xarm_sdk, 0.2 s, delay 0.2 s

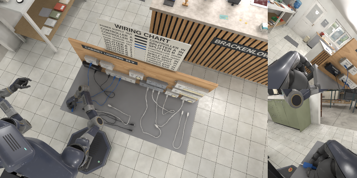R 337 102 13, -62 -14 -77, -23 97 0, 2, tips 16 34 123, 16 58 124, 6 44 68, -10 40 61, -21 40 55. L 401 446 180, 34 -93 -14, -94 -34 0, 19, tips 15 -23 124, 15 -71 125, 7 -43 74, -10 -40 66, -22 -39 59. Base. Camera 250 -483 1402, 30 10 -95, 33 -94 0
right.set_servo_cartesian([337.1, 102.5, 13.3, 179.8, -39.8, -166.8])
right.set_gripper_position(17)
right.move_thumb(15.5, 34.1, 123.0)
right.move_index(16.1, 58.0, 124.1)
right.move_middle(6.4, 44.0, 68.3)
right.move_ring(-10.0, 40.2, 60.8)
right.move_little(-20.8, 39.8, 54.9)
left.set_servo_cartesian([401.0, 446.4, 179.9, -179.3, -82.1, -70.6])
left.set_gripper_position(170)
left.move_thumb(14.6, -23.0, 124.0)
left.move_index(15.2, -70.9, 125.4)
left.move_middle(6.7, -43.4, 73.8)
left.move_ring(-9.9, -40.4, 65.8)
left.move_little(-21.6, -39.5, 59.0)
base.move(0.0, 0.0, 0.0)

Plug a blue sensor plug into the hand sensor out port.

right.set_servo_cartesian([336.5, 102.5, 17.7, 179.8, -39.9, -167.3])
right.set_gripper_position(0)
right.move_thumb(16.6, 47.7, 119.1)
right.move_index(18.1, 44.7, 119.2)
right.move_middle(6.5, 44.1, 64.4)
right.move_ring(-10.0, 40.7, 57.9)
right.move_little(-21.3, 40.9, 51.7)
left.set_servo_cartesian([401.0, 446.5, 179.9, -179.4, -82.1, -70.4])
left.set_gripper_position(172)
left.move_thumb(14.7, -23.0, 124.0)
left.move_index(15.1, -70.7, 125.4)
left.move_middle(6.6, -43.5, 74.0)
left.move_ring(-9.9, -40.4, 65.9)
left.move_little(-21.7, -39.3, 58.4)
